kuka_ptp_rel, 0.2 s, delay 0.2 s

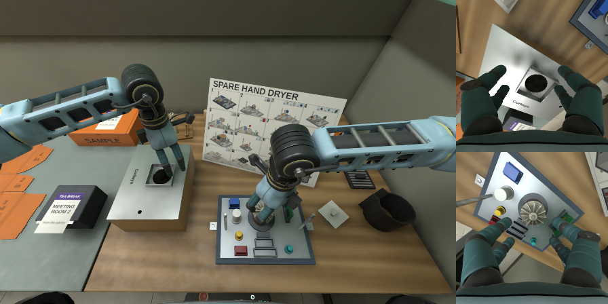R joints 94 44 -98 135 -91 84 -36, 315 -104 947, 0 0 -100, 59 -81 0, 60, tips 19 -38 131, 19 38 131, -19 38 131, -19 -38 131. L joints 88 48 -85 110 -90 94 -88, 442 167 982, -1 1 -100, -86 -50 0, 78, tips 19 48 131, 19 -47 131, -19 -48 131, -19 48 131. Torso joints 697. Base. Camera 130 -1 1392, 63 1 -77, 1 -100 0

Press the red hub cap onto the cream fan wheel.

R: PTP_REL {A1 1.24, A2 3.87, A3 1.19, A4 -0.71, A5 2.16, A6 1.19, A7 3.32}
R: GRIP(39.2)
R: SET_thumb({thumb_x 0.0, thumb_y 11.3, thumb_z -0.5})
R: SET_index({index_x 0.0, index_y -14.6, index_z -0.9})
R: SET_middle({middle_x 0.0, middle_y -14.3, middle_z -1.0})
R: SET_ring({ring_x 0.0, ring_y 13.6, ring_z -1.0})
L: PTP_REL {A1 0.03, A2 -0.07, A3 0.01, A4 0.05, A5 0.00, A6 0.03, A7 0.12}
L: GRIP(79.1)
